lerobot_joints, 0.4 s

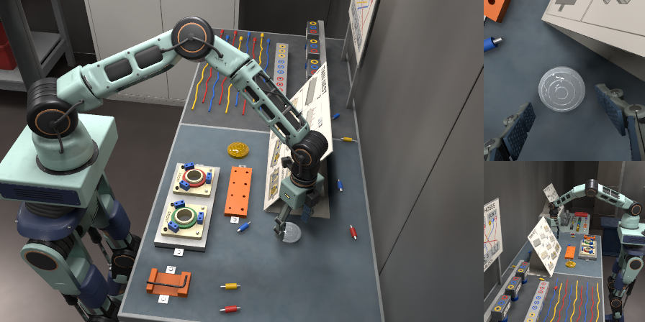R joints -23 62 -41 79 45 56 17, 620 -20 53, -1 0 -100, 71 70 -1, 87. Torso joints 451. Base. Camera 506 -760 1001, -3 71 -70, 99 9 4
{"j1.pos": -22.5, "j2.pos": 62.5, "j3.pos": -41.2, "j4.pos": 78.6, "j5.pos": 44.5, "j6.pos": 56.0, "j7.pos": 17.0, "grip.pos": 63, "t1.pos": 451.4, "forward.pos": 0.0, "left.pos": 0.0, "turn_left.pos": 0.0}

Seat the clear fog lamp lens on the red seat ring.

{"j1.pos": -21.7, "j2.pos": 64.5, "j3.pos": -39.7, "j4.pos": 78.4, "j5.pos": 45.4, "j6.pos": 53.8, "j7.pos": 16.5, "grip.pos": 63, "t1.pos": 451.4, "forward.pos": 0.0, "left.pos": 0.0, "turn_left.pos": 0.0}
